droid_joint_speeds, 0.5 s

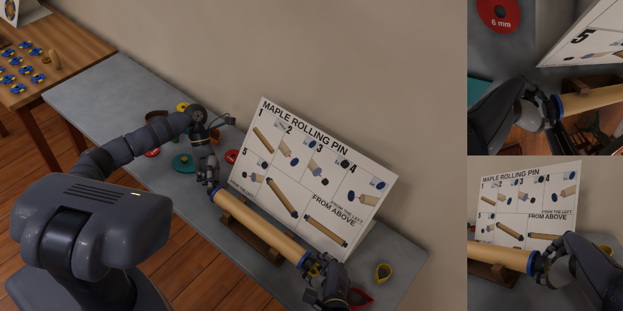R joints 12 59 -38 126 28 -25 74, 471 -129 860, 18 71 -68, 96 1 27, 20, tips 15 22 125, 15 70 126, 6 43 74, -10 40 66, -22 39 59. L joints 45 45 -40 77 98 -103 64, 469 224 857, -66 -71 -23, -33 -1 94, 20, tips 15 -22 125, 15 -71 126, 6 -43 74, -10 -40 66, -21 -39 59. Torso joints 637. Base. Camera 20 -274 1795, 48 44 -76, 68 -73 0

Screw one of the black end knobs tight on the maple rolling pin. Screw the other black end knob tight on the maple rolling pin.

[0.78, -0.01, -0.39, -0.22, 1.25, -0.74, -0.20, 0.97, 0.005, 0.058, -0.017, 0.007, -0.055, -0.016, 0.000, 0.000, -0.011, 0.000, 0.000, -0.011, 0.001, 0.000, -0.007, -0.36, 0.32, 0.25, 0.67, -0.21, 0.67, -0.22, 0.97, 0.004, -0.051, -0.018, 0.008, 0.049, -0.019, 0.001, 0.000, -0.010, 0.000, 0.000, -0.011, 0.001, 0.001, -0.008, 0.000, 0.000, 0.000, 0.000]
